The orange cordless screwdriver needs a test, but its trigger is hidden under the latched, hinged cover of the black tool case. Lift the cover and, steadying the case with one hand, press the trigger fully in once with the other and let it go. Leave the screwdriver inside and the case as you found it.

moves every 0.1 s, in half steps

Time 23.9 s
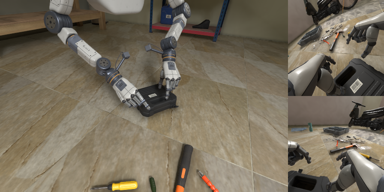C535 R501597374563577506533481408054t515500624i515594626m506544574r490540566l478539559e414531424 L524597398487599494480503598054t515501624i515406625m506456575r490460566l479461560e553524483

R504520452500506484500e595530557 L475514480522528485500
R508532468501506486500e595522529 L478520483521526486500
R514532476501504486500m500500501e584514500 L481532488517522488500
R516532482500504487500e569508483 L484542495512516491500
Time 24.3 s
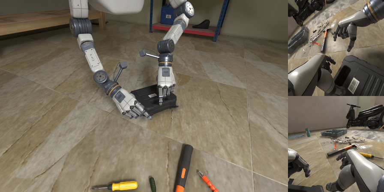C535 R503603366572569505528478406054t515500624i515594626m506544574r490540566l478539559e434536431 L520602396498599511499488599054t515501624i515406625m506456575r490460566l479461560e552523469

R516532490500504490500 L488540499
R512528494499502492500 L496532502
R510520497 L500524503500500500500
R504512498501502498500 L502522504
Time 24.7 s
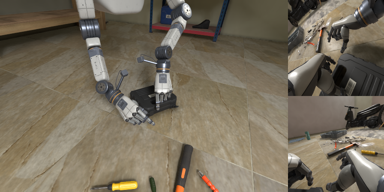C535 R507608365577564504525476406054t515500624i515594626m506544575r490540566l478539559e444536425 L518608395500599514502486599058t514504624i515406625m506456575r490460566l479461560e548524465

Lt501496501
R500502500500500500500 Lt501493501
Lt501492501
Lt501491501
